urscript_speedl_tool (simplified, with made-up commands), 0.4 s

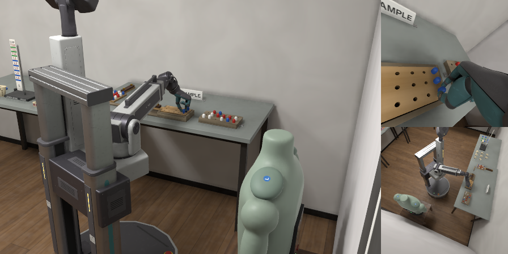R -26 830 2163, 0 100 0, 93 0 38, 0, tips 15 36 121, 16 61 122, 7 32 70, -8 29 65, -16 31 57. Base. Camera 1673, 1 40 92, 100 -2 0

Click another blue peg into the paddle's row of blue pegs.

speedl(in_tool([-0.002, -0.004, 0.008, 0.00, 0.00, 0.00]), a=5)
rq_move(255)
set_thumb([0.002, 0.018, -0.009])
set_index([0.005, -0.023, -0.011])
set_middle([0.000, 0.000, 0.000])
set_ring([0.000, 0.000, 0.000])
set_little([0.000, 0.000, 0.000])
set_base([0.000, 0.000, 0.000])
